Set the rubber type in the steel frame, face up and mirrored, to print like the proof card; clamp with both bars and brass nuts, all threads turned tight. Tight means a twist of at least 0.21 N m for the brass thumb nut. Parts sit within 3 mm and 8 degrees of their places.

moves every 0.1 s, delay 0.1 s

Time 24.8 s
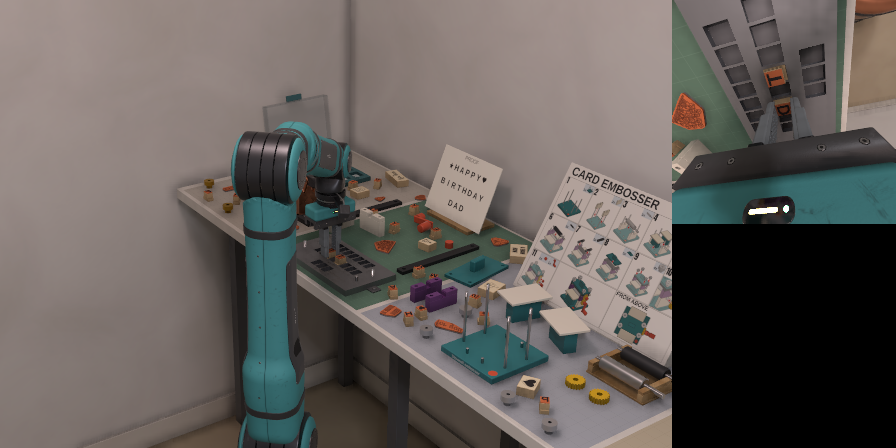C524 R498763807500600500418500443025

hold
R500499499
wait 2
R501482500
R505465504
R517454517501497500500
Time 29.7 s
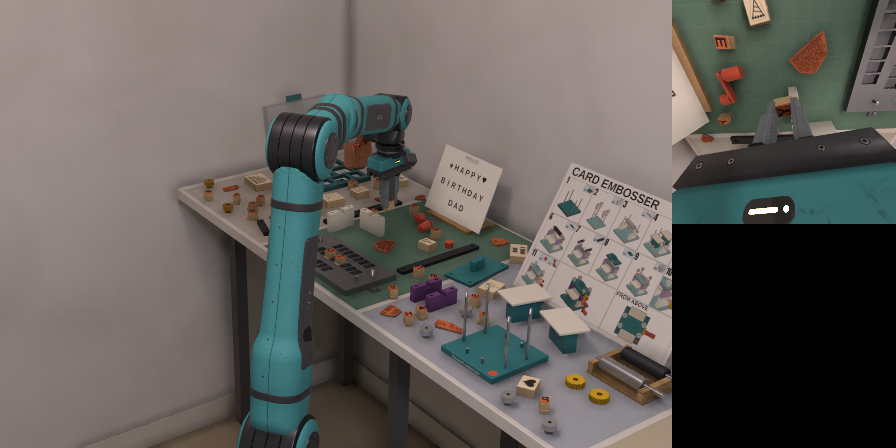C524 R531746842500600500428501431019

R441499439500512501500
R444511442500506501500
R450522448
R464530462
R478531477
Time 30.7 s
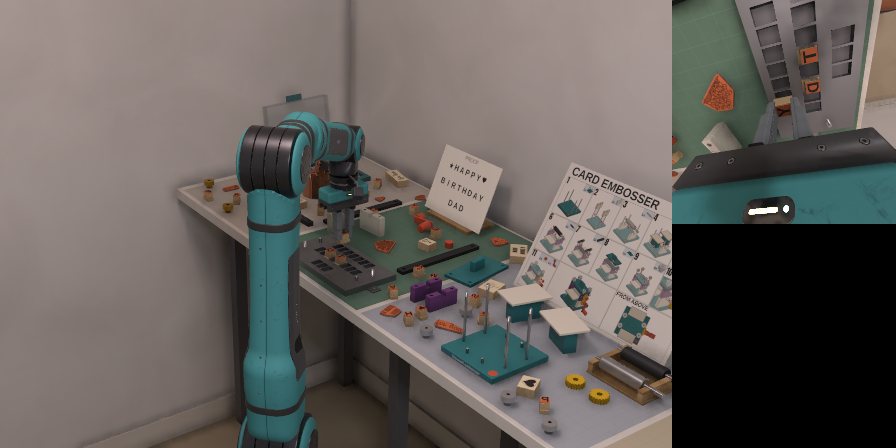C524 R506756815500600500418500442019

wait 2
R501506499
R501512499
R501516499
R500514499
R500512498
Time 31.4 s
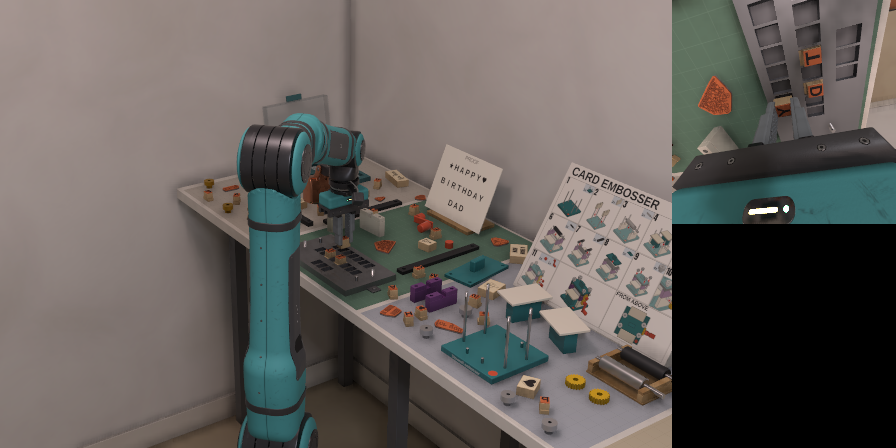C524 R506760816500600500418500442019

R500510499
R500507499
hold
hold
hold
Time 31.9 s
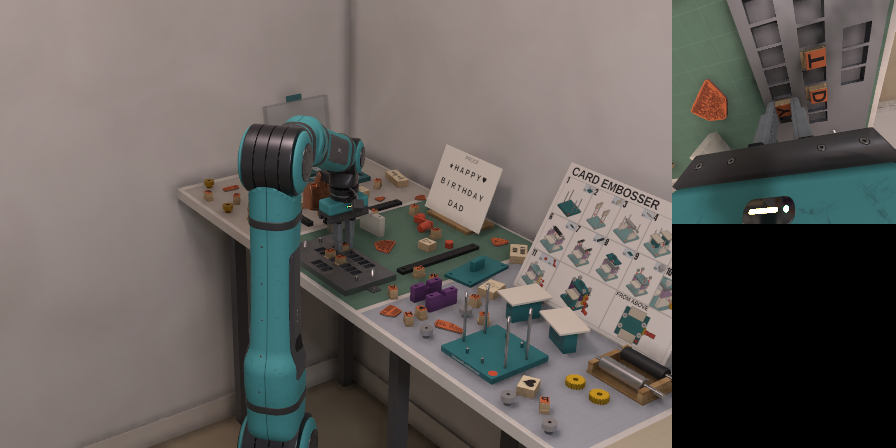C524 R506763815500600500418500442019

R500499499500500500510
R500499499500500500508
hold
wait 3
R500484500
R503468503
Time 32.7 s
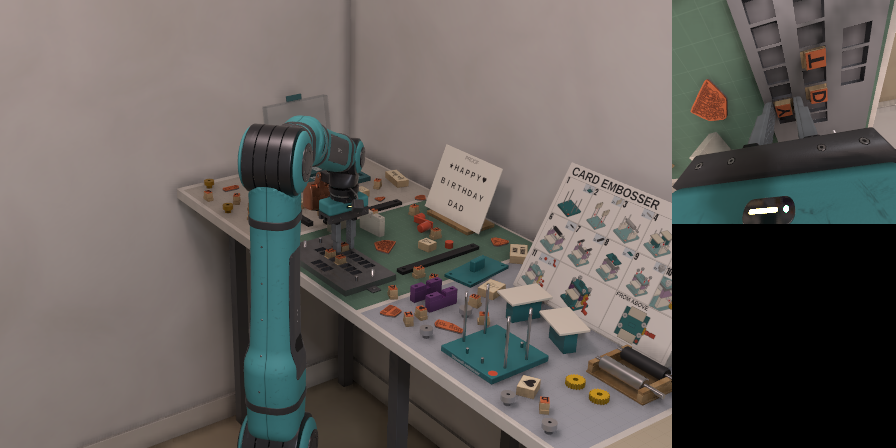C524 R506764815500600500418500442027

R512456515501498500500
R523455529500497500500
R534467545500495500500
R541481555500494500500
R546492560500493500500
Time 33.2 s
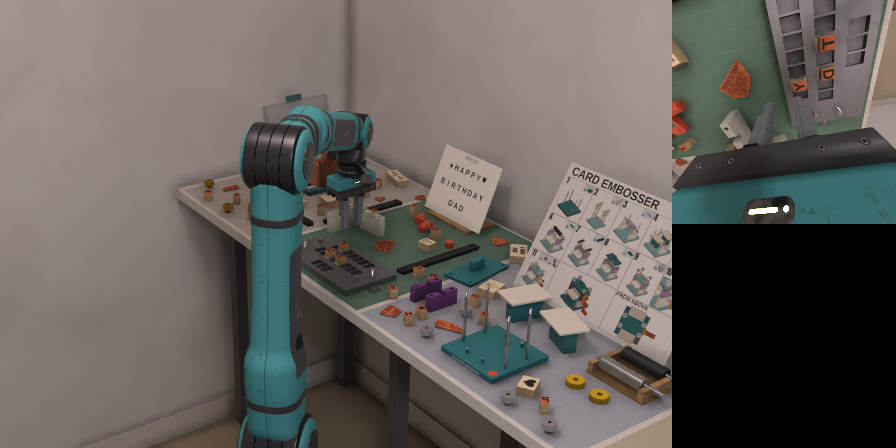C524 R512750823500600500420500440027

R548497562500492500500
R548499563500491500500
R548499563501491500500
R548499563501491500500
R548499562501492500500
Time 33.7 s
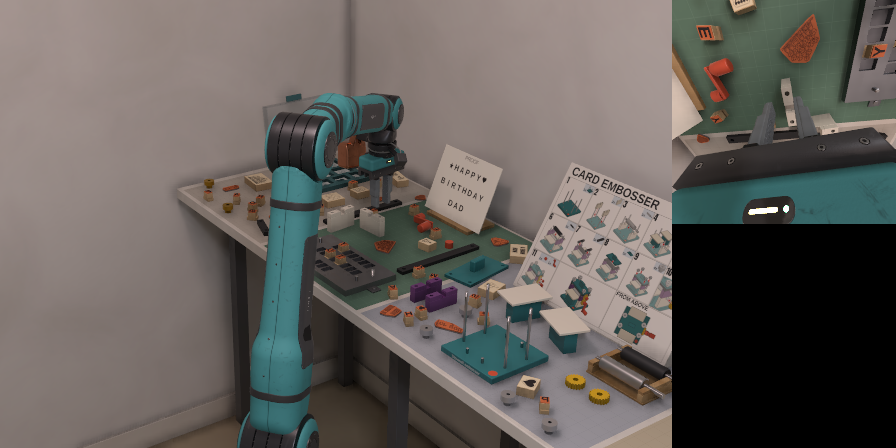C524 R530748849500600499427499432027

R547502561500493500500
R544505557500494499500
R534510544500495499500
R523514530
R512511515
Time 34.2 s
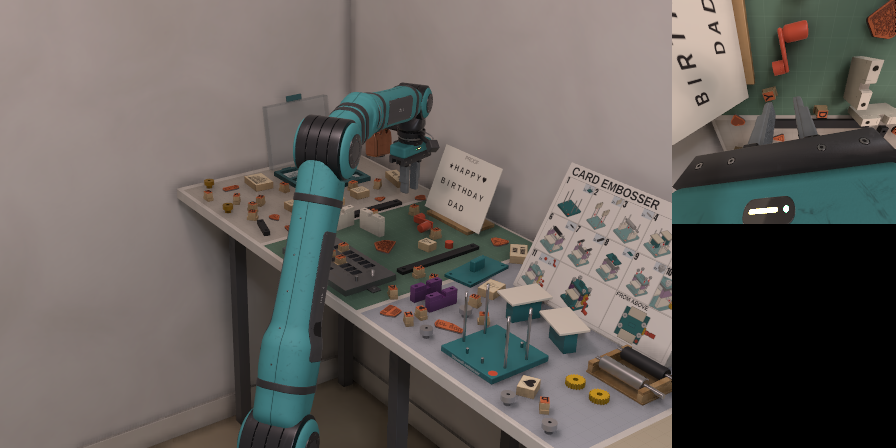C524 R548749873500600499434499425027

R505506506501499500500
hold
hold
hold
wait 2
R500510499
